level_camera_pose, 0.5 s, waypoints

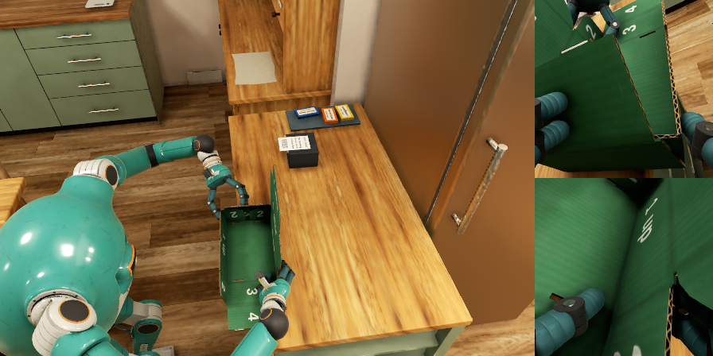R -8 1021 629, 2 46 89, 82 -52 26, 30, tips 0 -23 145, 12 24 147, -12 24 147. L -145 966 832, 38 47 -80, -85 52 -11, 82, tips 0 50 146, 12 -49 146, -12 -49 146. Base. Camera 1898, -2 71 71, 100 3 0
R498755407502546589582448526030t500500500i500500500m500500500 L464741458538547420415552489082t500500500i500500500m500500500 B500500500

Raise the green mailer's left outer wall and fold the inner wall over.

R498758407502547588582449526045t500485503i500498500 L464744454517582446408533521078t500498500m500501500
